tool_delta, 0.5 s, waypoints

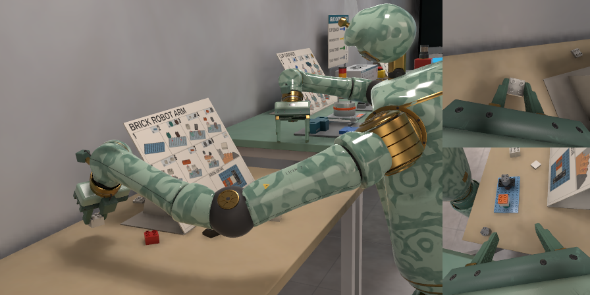R 208 348 1541, -8 82 -56, -99 0 15, 77. L -318 410 1100, -38 76 52, 81 0 59, 31. Base. Camera 1230, -1 23 97, 100 5 0

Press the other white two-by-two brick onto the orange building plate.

R501500500500500500500 L416597388485499518498 B500500500
